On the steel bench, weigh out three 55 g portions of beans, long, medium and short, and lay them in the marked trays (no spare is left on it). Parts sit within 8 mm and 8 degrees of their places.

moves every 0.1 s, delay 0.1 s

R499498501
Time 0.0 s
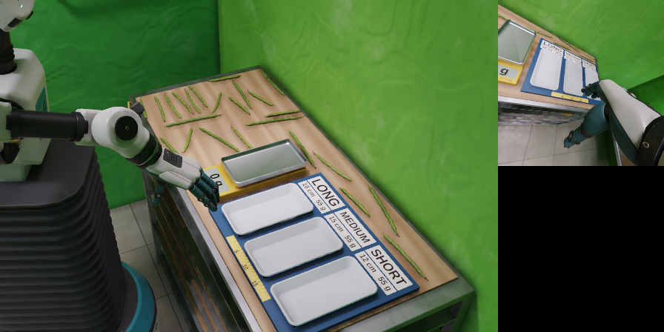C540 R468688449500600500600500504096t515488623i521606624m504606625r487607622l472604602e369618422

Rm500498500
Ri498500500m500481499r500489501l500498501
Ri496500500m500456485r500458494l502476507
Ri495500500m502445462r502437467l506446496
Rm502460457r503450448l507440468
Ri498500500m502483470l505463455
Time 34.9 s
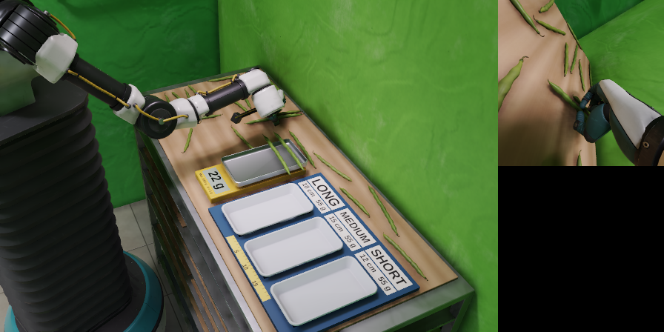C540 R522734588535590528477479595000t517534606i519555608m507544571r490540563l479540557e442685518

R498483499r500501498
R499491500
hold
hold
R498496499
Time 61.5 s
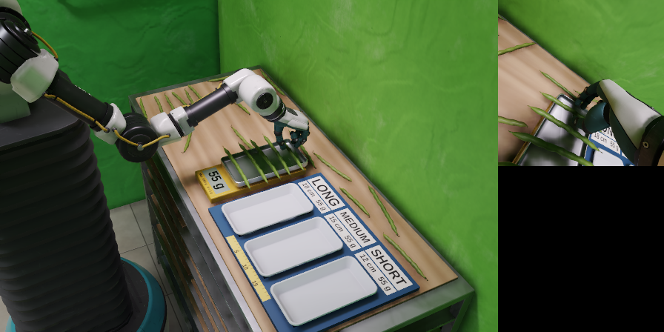C540 R529721535500600500591500542022t515528625i524565625m506565625r490540566l478539559e432688502

R499507500
hold
R498499500
hold
hold
hold
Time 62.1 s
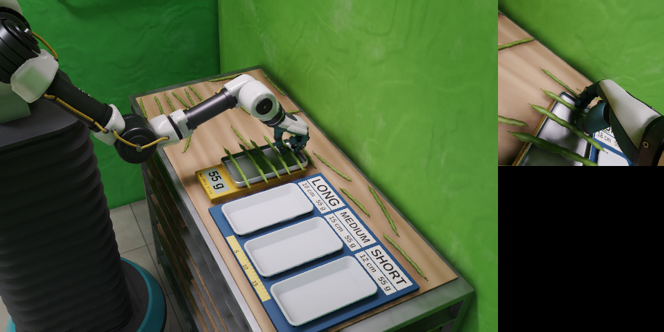C540 R529723535500600500591500541022t515528625i524565625m506565625r490540566l478539559e432689502

hold
hold
R498497500
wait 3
Rt500506500i500495500m500495500
hold
Rt500506500i500494500m500495500
Rt500505500i500494500m500495500
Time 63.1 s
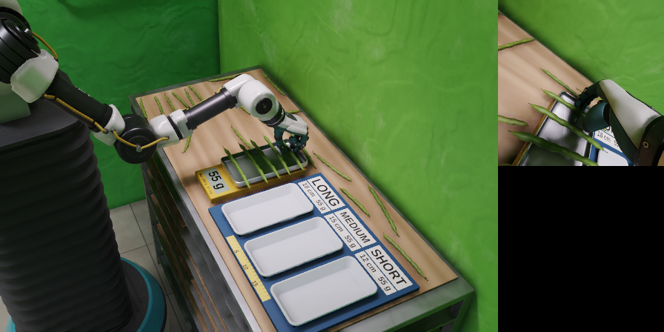C540 R529723535500600500591500541013t515533625i524561626m506561625r490540566l478539559e432689502

Rt500505500i500494500m500495500
Rt500505500i500494500m500495500
Rt500504499i499498499m500499499
Rt500504498r500500498l501500499
R498495498500502500500l501500498
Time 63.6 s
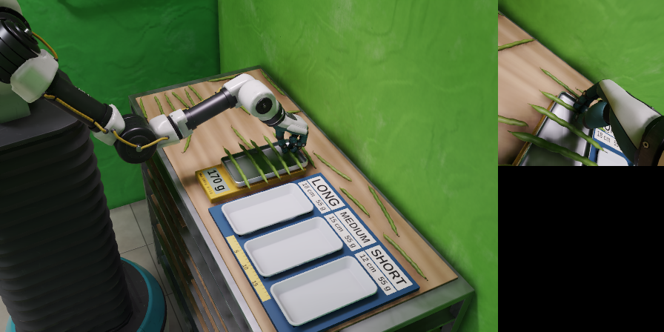C540 R529723535500600500591500541007t515535625i524557626m506557626r490540566l478539559e432689502

R496484493500508500500r500500498
R493477485500515500500m500498499r500501498l500501499
R488481476500524500500
R485490469500531500500
R484495467500534500500
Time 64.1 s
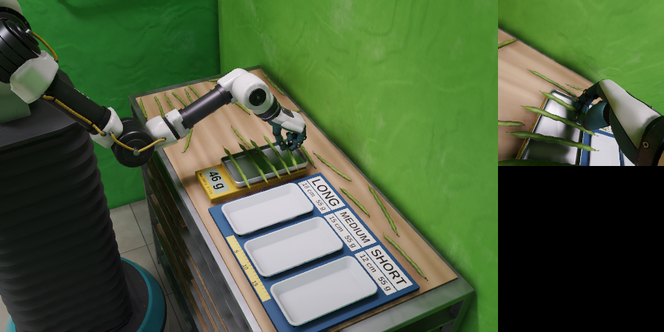C540 R526717529500600500598500520007t515536624i524557626m506558625r490541563l479540557e429691500

R484497466499535500500
R485498467499534500500
R485499467500534500500
R485499467500534500500
R484500466499534501500
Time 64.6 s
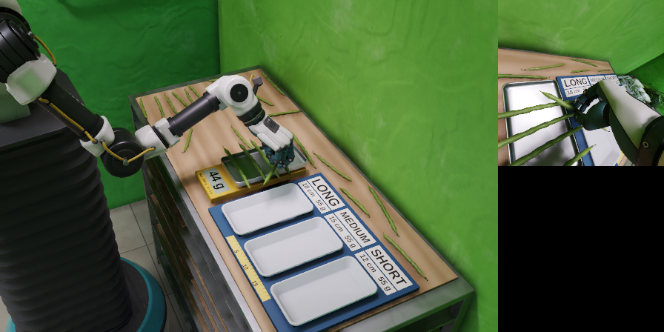C540 R518716510501600501591500458007t515536624i524557626m506558625r490541563l479540557e424695496

R484501467499534501500
R486504469500532501500
R488510473500528500500
R490516479499521500500
R494521489499511501500
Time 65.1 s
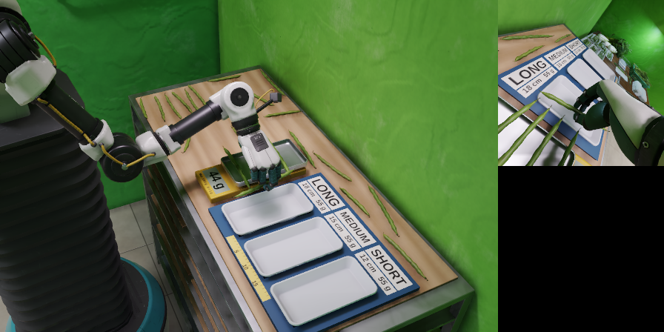C540 R511718493501600501551500414007t515536624i524557626m506558625r490541563l479540557e425695492

R497519497
R498510501
R499501501500500500500
hold
hold
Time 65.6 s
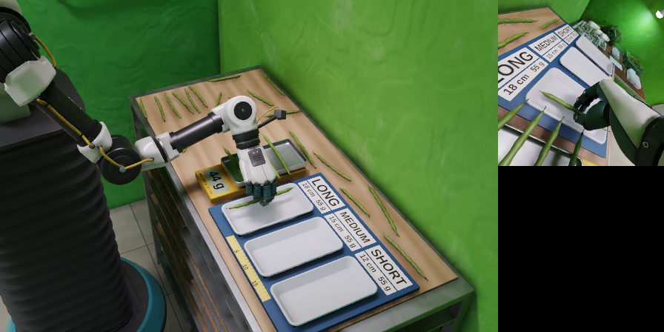C540 R510726490500600500542500409007t515536624i524557626m506558625r490541563l479540557e424696491

R499503500500502500500
R500508501500504499500
R500509501
R499506501500501500500
R498503500
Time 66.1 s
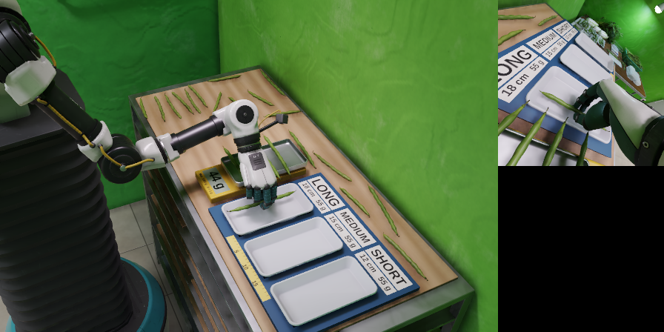C540 R511730490500600500539500408007t515536624i524557626m506558625r490541563l479540557e424696492

hold
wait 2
Rt501502500i500499500m500499500
Rt500501500i500499500m500499500
Rt500498500i500502500m500502500
Rt500497500i500503500m500503500
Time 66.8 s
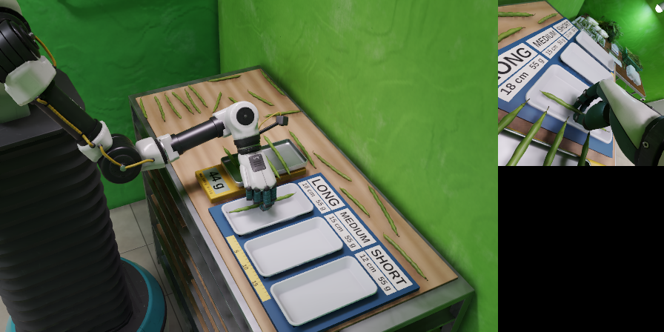C540 R510730490500600500539500408008t515535625i524557626m506558626r490541563l479540557e424696492

hold
Rt500499500i500502500r500500501l500500501
Rr500500502
Rl500500501
R499490503500498500500r500500502l500500501
R500474506500494500500
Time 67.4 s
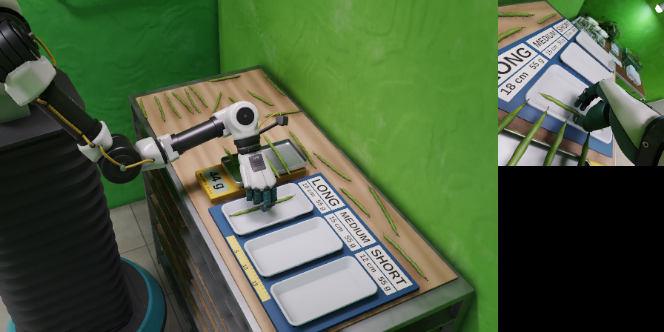C540 R510730490500600500539500408013t515533625i524561626m506561626r490541564l478540558e424696492

R502467513500486500500r500499501
R505473522500476500500l501499501
R506481530500469500500
R506486532500466499500
R506489531500466499500
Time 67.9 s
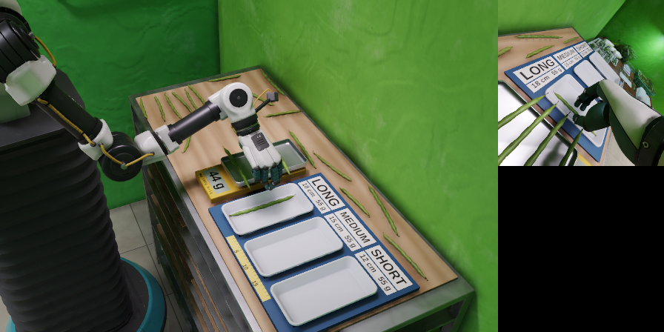C540 R513718499500600500567500426013t515533625i524561626m506561626r490540566l479539559e423696494

R506491531500466500500
R507491531500466500500
R507491530500466499500
R507492531501466499500
R506494531501467500500
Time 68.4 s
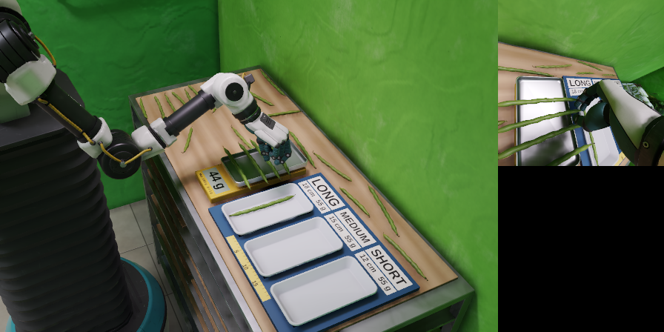C540 R517714518500600500599500487013t515533625i524561626m506561626r490540566l479539559e423696497

R506496528500469500500
R505499524500473500500
R503505518500480500500
R501513510501488500500
R500514505501495499500
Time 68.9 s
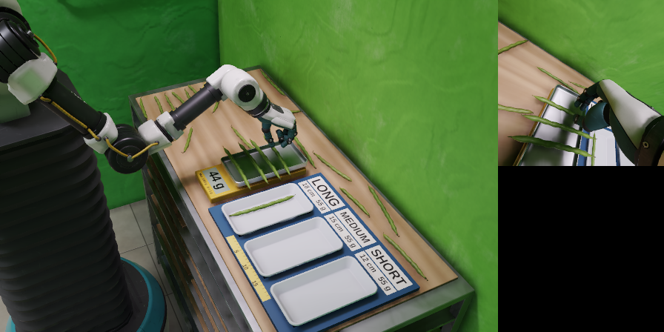C540 R520715530500600499594500534013t515533625i524561626m506561626r490540566l479539559e427693498

hold
R498500501500500500500
hold
hold
R499504501t500496500i500503500m500504500
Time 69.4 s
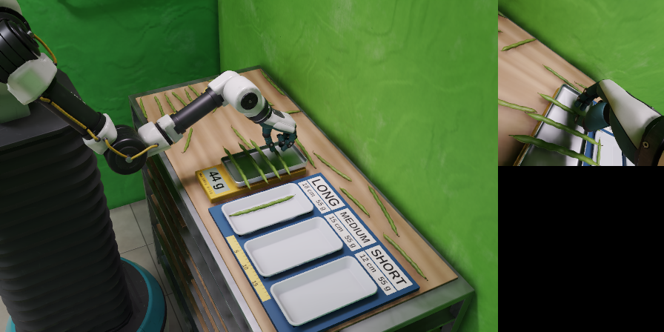C540 R520718531500600500593500537013t515533625i524561626m506561626r490540566l479539559e426694498

R499510501
R499512500
R499508500
R498503500
hold
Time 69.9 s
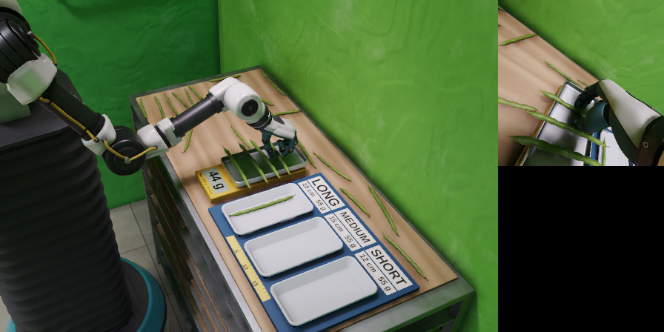C540 R521723531500600500593500537020t515529625i524564626m506565626r490540566l479539559e425695498

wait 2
Rt500507500i500494500m500494500
hold
Rt500507500i500493500m500494500
Rt500506500i500493500m500494500
Rt500501499i500498499m500494499
